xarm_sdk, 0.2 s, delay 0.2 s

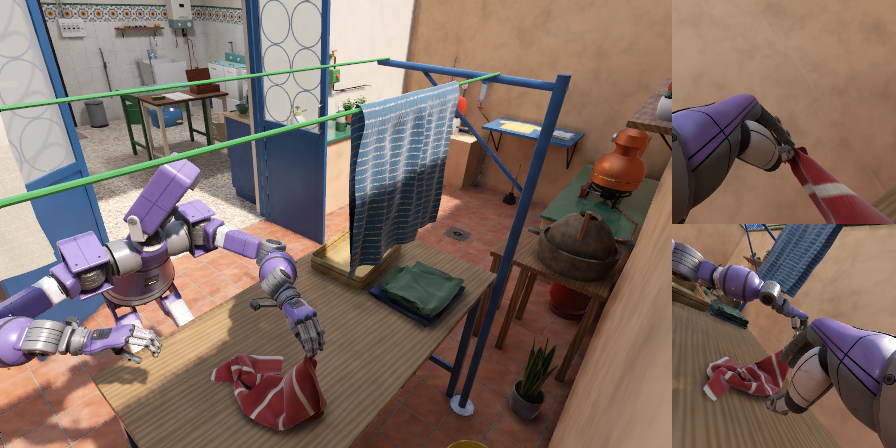R 520 -182 202, 32 48 -82, 45 68 57, 50, tips 15 14 125, 21 80 125, 4 79 125, -12 80 122. L 826 101 241, 70 -14 -70, -68 14 -72, 0, tips 19 -47 122, 23 -57 126, 6 -50 124, -12 -48 121. Base. Camera 1333 -347 995, -60 62 -50, 70 71 4
right.set_servo_cartesian([520.4, -182.4, 201.5, 145.0, 0.1, 146.6])
right.set_gripper_position(445)
right.move_thumb(14.9, 14.1, 124.6)
right.move_index(21.2, 79.7, 125.2)
right.move_middle(3.9, 79.0, 124.9)
right.move_ring(-12.3, 80.0, 121.5)
left.set_servo_cartesian([825.9, 101.4, 241.4, -134.1, 0.1, -101.5])
left.set_gripper_position(0)
left.move_thumb(18.8, -47.0, 121.7)
left.move_index(23.1, -57.2, 125.9)
left.move_middle(5.8, -50.1, 124.0)
left.move_ring(-12.5, -48.3, 121.4)
base.move(0.0, 0.0, 0.0)

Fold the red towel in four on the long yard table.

right.move_thumb(14.8, 14.2, 124.6)
right.move_middle(3.9, 78.6, 125.7)
right.move_ring(-12.3, 80.1, 121.5)
left.set_servo_cartesian([827.6, 112.5, 223.1, -135.7, 0.0, -101.5])
left.move_thumb(20.6, -77.8, 102.6)
left.move_index(19.2, -32.3, 113.7)
left.move_middle(5.2, -41.9, 119.2)
left.move_ring(-12.5, -48.2, 121.4)
base.move(0.1, 0.1, 0.0)
